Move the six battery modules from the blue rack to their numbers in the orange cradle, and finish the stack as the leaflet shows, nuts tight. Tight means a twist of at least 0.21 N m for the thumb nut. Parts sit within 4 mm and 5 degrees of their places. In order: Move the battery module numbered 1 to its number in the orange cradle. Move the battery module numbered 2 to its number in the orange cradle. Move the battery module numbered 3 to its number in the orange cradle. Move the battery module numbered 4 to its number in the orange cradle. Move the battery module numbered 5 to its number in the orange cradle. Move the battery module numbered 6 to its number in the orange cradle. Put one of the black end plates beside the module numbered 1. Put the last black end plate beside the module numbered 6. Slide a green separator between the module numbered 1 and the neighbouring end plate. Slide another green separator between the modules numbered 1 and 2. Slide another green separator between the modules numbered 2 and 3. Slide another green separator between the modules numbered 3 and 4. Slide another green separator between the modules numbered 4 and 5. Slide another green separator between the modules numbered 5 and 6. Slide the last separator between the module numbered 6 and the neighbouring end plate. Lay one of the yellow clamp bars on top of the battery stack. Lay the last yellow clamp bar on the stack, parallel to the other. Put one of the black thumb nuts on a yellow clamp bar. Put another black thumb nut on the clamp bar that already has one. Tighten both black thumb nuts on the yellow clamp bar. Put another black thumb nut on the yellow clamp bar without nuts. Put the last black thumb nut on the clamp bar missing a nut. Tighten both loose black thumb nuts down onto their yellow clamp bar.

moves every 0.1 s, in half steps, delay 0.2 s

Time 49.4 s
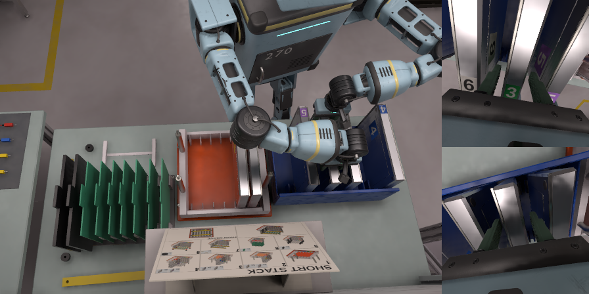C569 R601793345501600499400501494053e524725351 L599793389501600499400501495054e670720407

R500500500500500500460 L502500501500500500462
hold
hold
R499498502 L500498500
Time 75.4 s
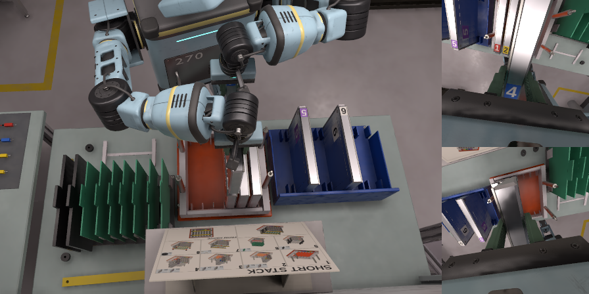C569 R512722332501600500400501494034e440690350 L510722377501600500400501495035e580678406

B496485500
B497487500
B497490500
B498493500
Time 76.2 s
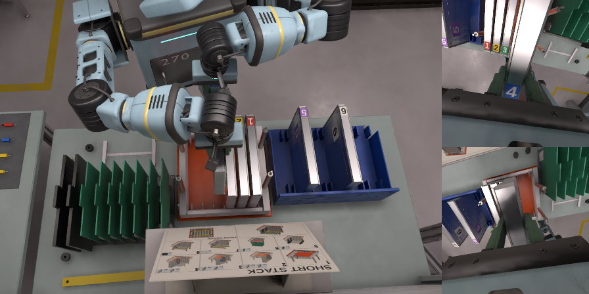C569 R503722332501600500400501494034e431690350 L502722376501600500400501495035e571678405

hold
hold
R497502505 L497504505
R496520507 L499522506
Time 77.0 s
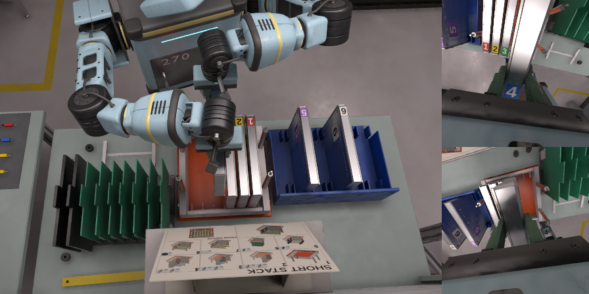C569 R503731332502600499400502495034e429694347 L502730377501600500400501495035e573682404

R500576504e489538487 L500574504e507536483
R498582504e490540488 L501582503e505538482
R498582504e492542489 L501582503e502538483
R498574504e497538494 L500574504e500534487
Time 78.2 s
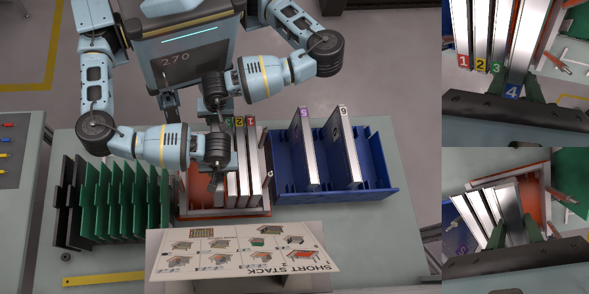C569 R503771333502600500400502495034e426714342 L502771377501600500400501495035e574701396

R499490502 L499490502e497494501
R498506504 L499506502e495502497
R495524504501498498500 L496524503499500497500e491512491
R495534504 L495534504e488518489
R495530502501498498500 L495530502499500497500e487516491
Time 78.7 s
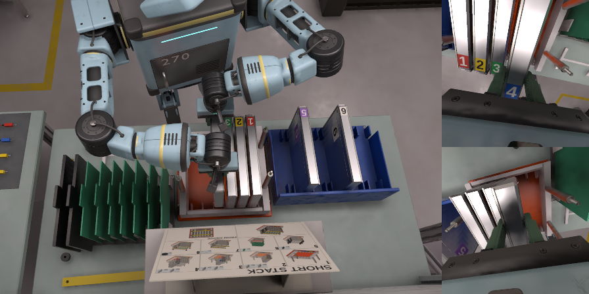C569 R503774333502600500400502495034e425717342 L501773377501600499400501495035e573703395

R494522503502498496500 L495524502499500497500e484510492
R493518505502498496500 L494520503497500496500e482508491
R494516503502498496500 L494516503499500497500e487508491
R495514504 L496512503e489508494
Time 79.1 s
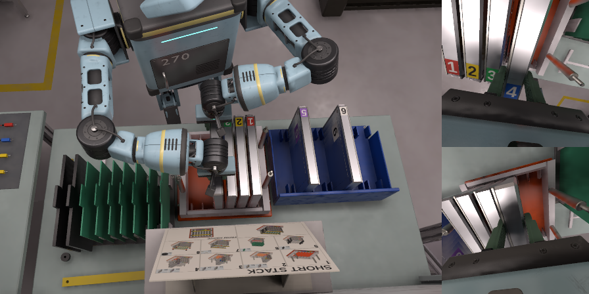C569 R502783333505600500400505495034e423721342 L501782376504600499400504495035e570707392

R498512504 L498512504e495508497
R501510503 L501510503e498506499
R501508503 L503510504e502508501
R501506503501498503500 L503508504e504508502
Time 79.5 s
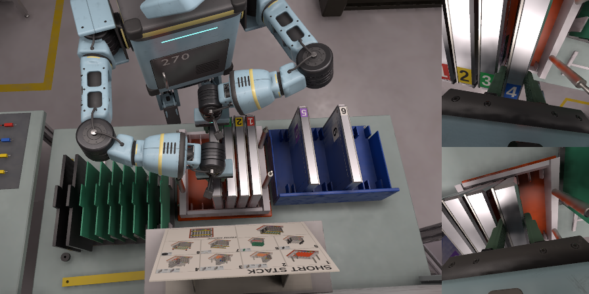C569 R502788333506600501400506495034e423724342 L500788376505600500400505495035e569710391

R501502503 L501502503499500502500e502504501
R498496504 Le500498500
hold
hold
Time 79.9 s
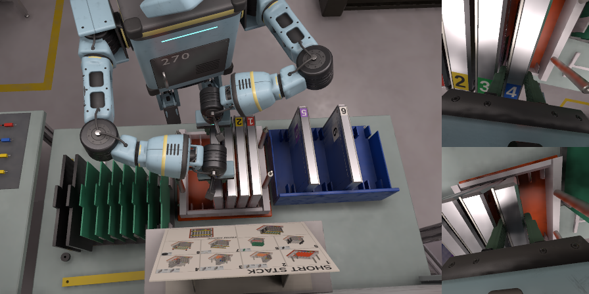C569 R503791333505600501400505495035e424725342 L501791376504600499400504495035e570712391

R498502504498500499510 L499502502500500500510
R498502504498500499504 L499502502500500500504
hold
hold
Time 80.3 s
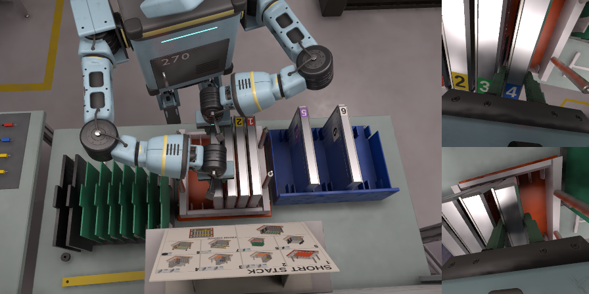C569 R502791333505600500400505495041e424725342 L500791376504600499400504495043e569712391

R498494499 L500492500
R498478499 L500476500e501480503
R498462499 L500462500e502470505
R497454501 L499456502
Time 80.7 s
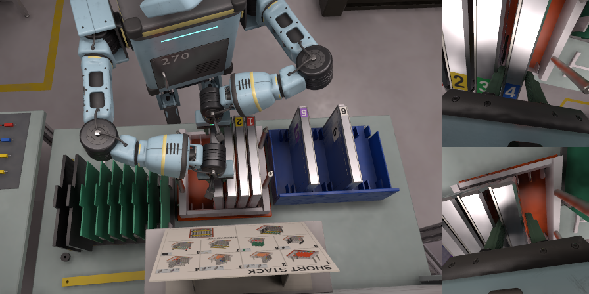C569 R502791333505600500400505495039e424725342 L500790377504600500400504495039e570710391

R500448500499500502500 L501450503
R504436502e504460502 L504440502
R514442507500500500519 L515444506500502500519
R527456512499500502500 L527456512
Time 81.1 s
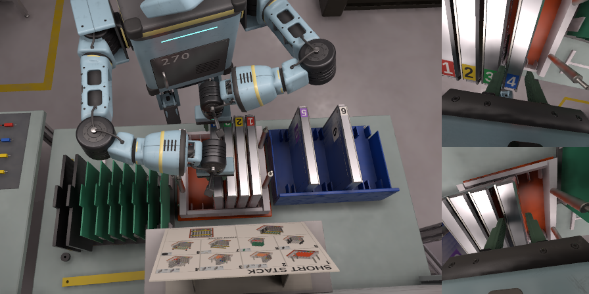C569 R502781333504600500400504495038e424719342 L500780377504600499400504495039e571704393

R543474521 L543474521501500503500
R558486528498498504500 L556488527
R558494528 L558496528501500503500
R549498523499500502500 L549498523499500502500
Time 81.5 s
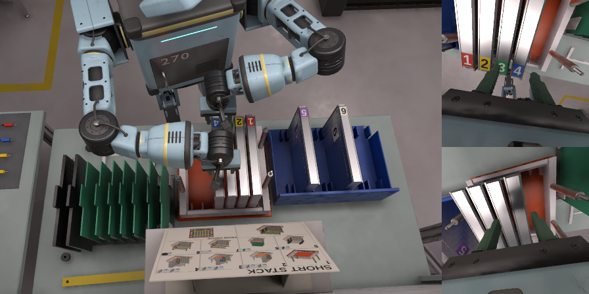C569 R509773336504600500400504495057e433715344 L507773380503600500400503495058e581701400

R529500513 L529500513499500502500
L511498506
R500498500500500500500
R500498500
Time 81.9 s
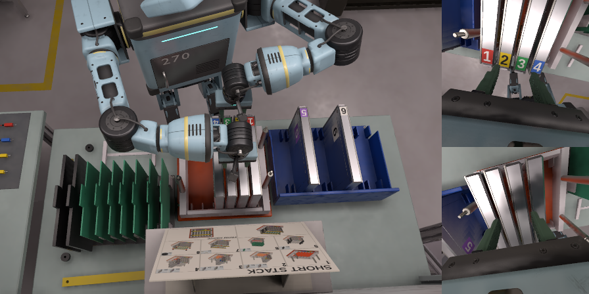C569 R518773341502600499400502494057e440716346 L516773385501600499400501495058e588702406

hold
hold
hold
hold
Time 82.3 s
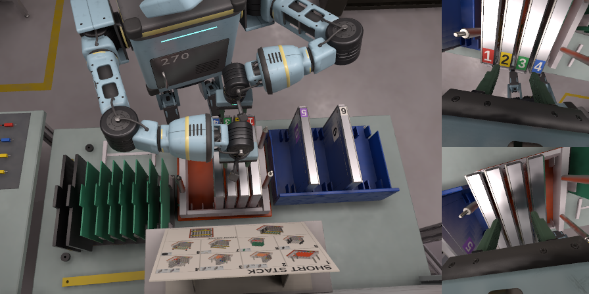C569 R518773341502600500400502494057e440716346 L516772385501600499400501495058e588702406

B501503500
B502507500
B503512500
B505516500
B506521500
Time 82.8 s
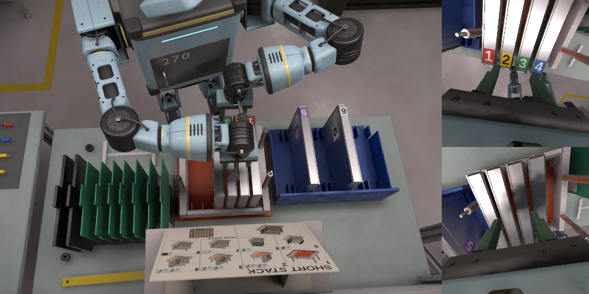C569 R520773341502600500400502494057e443716346 L518772385501600499400501495058e591702406

L503500499 B507525500
Le499492502 B508529500
B509532500
B510534500
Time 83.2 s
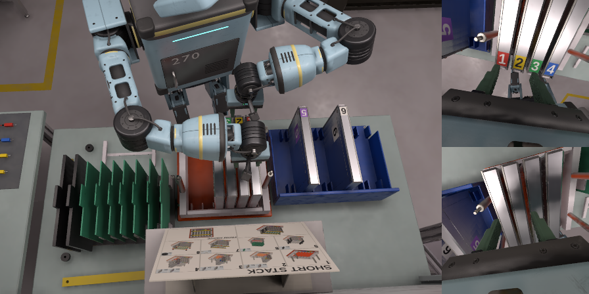C569 R530773341502600500400502494057e454716346 L528772385501600499400501495058e601701406

B511535500
B511537501
B511538501
B511537500
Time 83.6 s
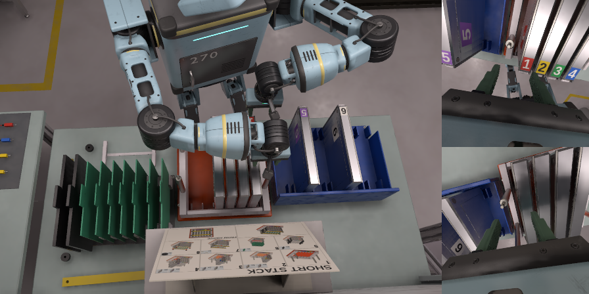C569 R545773342502600500400502494057e470716347 L543772386501600499400501495058e617701407

B510536500
B510535500
B510533500
B509530500
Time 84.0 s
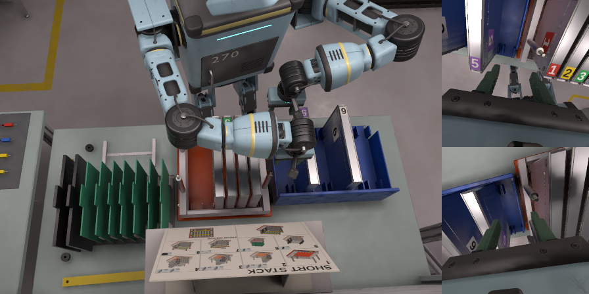C569 R562773343502600500400502494057e487716348 L560772387501600499400501495058e634701408

B508528500
B507524500
B505520500
B504516500
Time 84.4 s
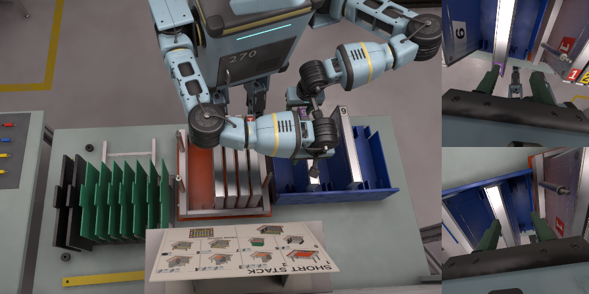C569 R576773343502600500400502494057e499716348 L574772387501600499400501495058e646701409

B503511500
B502506500
hold
hold
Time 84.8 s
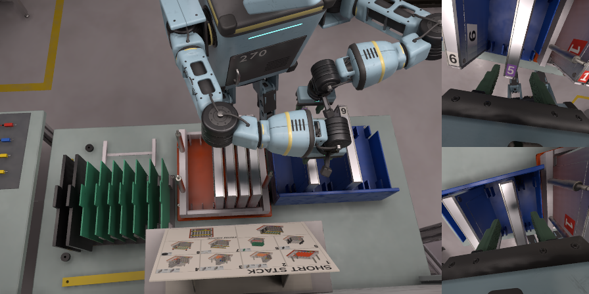C569 R582773344502600499400502494057e504716349 L580772388501600499400501495058e652701409

hold
hold
hold
hold
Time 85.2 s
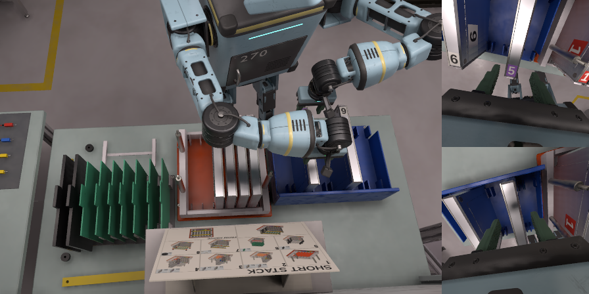C569 R582773344502600499400502494057e504716349 L580772388501600499400501495058e652701409

hold
hold
R502524501500500500496 L502524501500500500496
R504552502 L504552502
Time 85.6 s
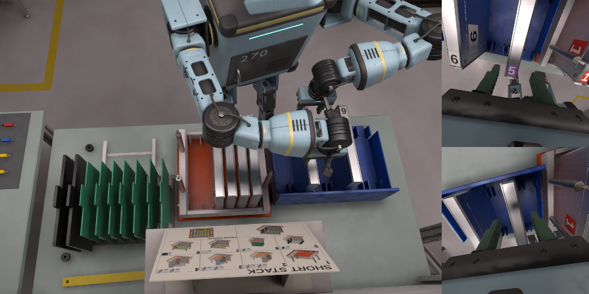C569 R582773344502600499400502494057e504716349 L580772388501600499400501495058e652701409

R504572502 L504572502
R503574499 L502576501
R500566500 L500566500
R500552500 L500550500
